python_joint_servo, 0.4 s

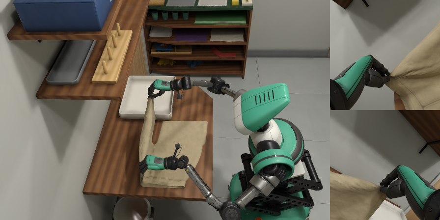R joints 98 53 -43 106 -147 73 -135, 707 -267 268, 63 -7 -77, 77 -9 63, 0, tips 15 37 124, 22 52 126, 6 50 126, -13 47 122, -28 49 109. L joints 78 33 -37 101 19 -61 38, 751 141 154, 63 -9 -77, -77 9 -64, 0, tips 15 -38 125, 22 -51 126, 4 -50 125, -12 -47 122, -27 -48 109. Torso joints 77. Base. Camera 553 1117 1552, 4 -70 -71, -100 1 -7
right.servo_j([1.708, 0.920, -0.757, 1.845, -2.564, 1.271, -2.358])
right.gripper.move(0.000)
right.move_thumb(0.015, 0.037, 0.124)
right.move_index(0.022, 0.052, 0.126)
right.move_middle(0.006, 0.050, 0.126)
right.move_ring(-0.013, 0.047, 0.122)
right.move_little(-0.028, 0.049, 0.109)
left.servo_j([1.366, 0.582, -0.644, 1.770, 0.338, -1.057, 0.657])
left.gripper.move(0.000)
left.move_thumb(0.015, -0.038, 0.125)
left.move_index(0.022, -0.051, 0.126)
left.move_middle(0.004, -0.050, 0.125)
left.move_ring(-0.012, -0.047, 0.122)
left.move_little(-0.027, -0.048, 0.109)
torso.move(0.077)
base.move(0.000, 0.000, 0.000)

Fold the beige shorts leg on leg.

right.servo_j([1.747, 0.811, -0.799, 1.686, -2.593, 1.190, -2.411])
right.move_thumb(0.019, 0.068, 0.110)
right.move_index(0.019, 0.031, 0.118)
right.move_middle(0.005, 0.040, 0.121)
right.move_ring(-0.012, 0.047, 0.122)
right.move_little(-0.028, 0.050, 0.109)
left.servo_j([1.396, 0.559, -0.644, 1.665, 0.324, -1.014, 0.636])
left.move_thumb(0.019, -0.070, 0.109)
left.move_index(0.019, -0.033, 0.117)
left.move_middle(0.005, -0.042, 0.120)
left.move_ring(-0.012, -0.048, 0.122)
left.move_little(-0.028, -0.049, 0.109)
base.move(-0.028, 0.012, -0.033)
